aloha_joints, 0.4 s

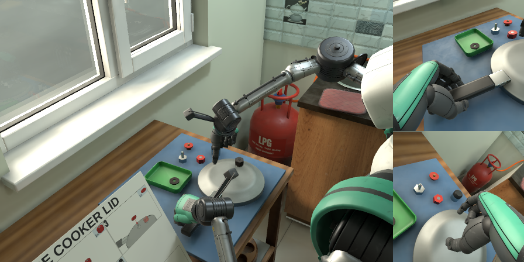R joints 116 14 -115 87 80 -87 132, 561 -44 106, 4 13 -99, 53 -84 -8, 36, tips 15 12 124, 15 81 125, 6 44 74, -10 40 66, -21 39 59. L joints 14 40 -17 128 30 -71 53, 477 145 45, 9 -40 -91, -99 -12 -4, 26, tips 16 -25 124, 21 -66 125, 4 -66 125, -12 -66 121, -27 -65 109. Torso joints 229. Base. Camera -2 690 819, 54 -62 -56, -76 -64 -3
[0.237, 0.692, -0.293, 2.241, 0.532, -1.231, 0.922, 0.27, 0.016, -0.025, 0.124, 0.021, -0.066, 0.125, 0.004, -0.066, 0.125, -0.012, -0.066, 0.121, -0.027, -0.065, 0.109, 2.018, 0.240, -2.003, 1.513, 1.393, -1.521, 2.296, 0.37, 0.015, 0.012, 0.124, 0.015, 0.081, 0.125, 0.006, 0.044, 0.074, -0.010, 0.040, 0.066, -0.021, 0.039, 0.059, 0.229, 0.000, 0.000, 0.000]

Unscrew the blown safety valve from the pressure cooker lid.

[0.235, 0.691, -0.296, 2.236, 0.528, -1.226, 0.922, 0.12, 0.017, -0.057, 0.112, 0.021, -0.050, 0.120, 0.004, -0.058, 0.122, -0.012, -0.061, 0.120, -0.027, -0.064, 0.109, 2.017, 0.278, -2.024, 1.556, 1.557, -1.790, 2.610, 0.35, 0.015, 0.012, 0.124, 0.015, 0.079, 0.125, 0.005, 0.044, 0.074, -0.010, 0.040, 0.066, -0.021, 0.039, 0.060, 0.231, 0.000, 0.000, 0.000]
